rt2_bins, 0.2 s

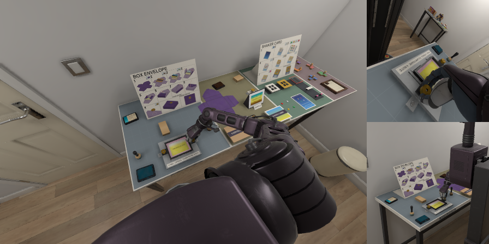R 353 -234 39, 0 0 -100, -6 100 0, 19, tips 13 26 103, 20 56 105, 5 58 105, -8 34 54, -18 33 48. Base. Head -29 57. Camera 112 -36 712, 47 -26 -84, -48 -88 0

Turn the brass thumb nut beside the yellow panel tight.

0 128 128 127 128 128 109 246 128 128 127 128 128 128 128 127 128 128 128 127 128 128 127 128 128 128 128 128
